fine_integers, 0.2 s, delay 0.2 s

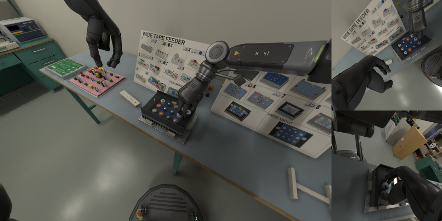R 449 -66 94, 0 0 -100, -61 79 0, 30, tips 15 25 124, 24 70 126, 6 70 125, -10 40 61, -21 39 56. L 442 199 302, -36 23 -91, -82 40 42, 23, tips 15 -28 124, 23 -66 125, 7 -66 126, -10 -41 66, -21 -40 59. Base. Head 4 42. Camera 149 6 454, 64 5 -77, 7 -100 -1
44936,-6563,9371,-10111,29712,-7,2995,1463,2476,12388,2387,6966,12565,623,6977,12541,-988,4048,6130,-2121,3931,5577,44170,19887,30216,15225,-24662,-5841,2266,1517,-2807,12398,2343,-6574,12529,653,-6572,12554,-963,-4069,6635,-2109,-3957,5922,0,0,0,707,7316

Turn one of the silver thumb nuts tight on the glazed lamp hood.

44881,-6343,9400,-22143,22285,-9,3059,1462,2363,12488,2353,6947,12564,620,6951,12537,-987,4012,6592,-2138,3932,5881,44122,19981,30212,15228,-24661,-5828,2312,1533,-2816,12398,2346,-6578,12527,660,-6538,12481,-964,-4068,6639,-2087,-3960,5932,-12,-6,2,716,7313
